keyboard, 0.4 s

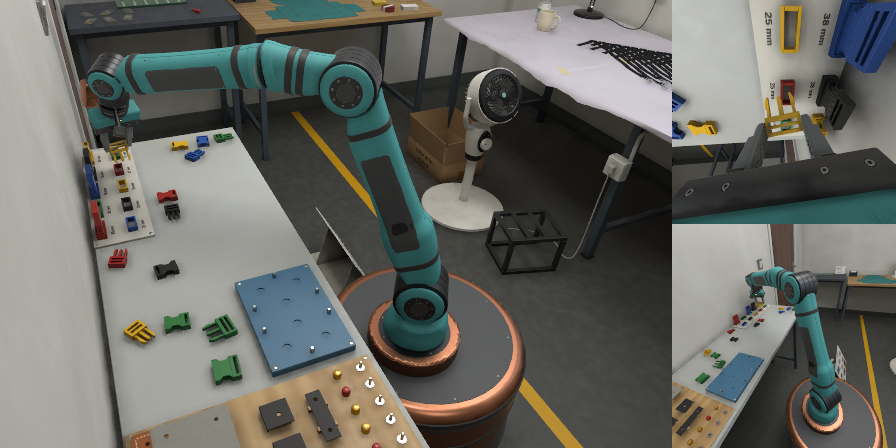R -539 697 1233, -22 93 29, -80 0 -60, 47. Base. Camera 1632, 2 60 80, 100 -4 0

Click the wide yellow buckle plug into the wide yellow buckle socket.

> a33 r9 w15 i7 q27 j12 x10
